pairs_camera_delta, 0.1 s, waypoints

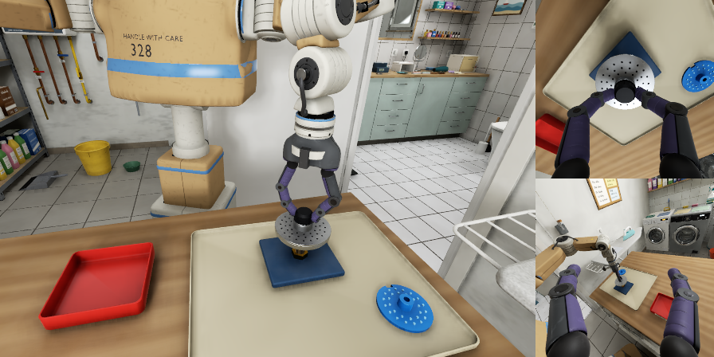R -328 -357 408, 79 47 -39, -61 60 -51, 126, tips 0 -74 146, 0 74 147. L 66 60 482, -3 88 48, 89 24 -39, 24, tips 0 21 145, 0 -20 146. Base. Camera 398, 3 -88 -47

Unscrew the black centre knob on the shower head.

R: position x=+0 y=+0 z=+0 rotation rx=+0.0 ry=+0.0 rz=+0.0 | L: position x=-2 y=-1 z=-3 rotation rx=+0.5 ry=-24.3 rz=-12.8 grip=-14 thumb thumb_x=+0 thumb_y=-20 thumb_z=-8 index index_x=+0 index_y=+30 index_z=-15 | base forward=+0 left=+0 turn_left=+0.0
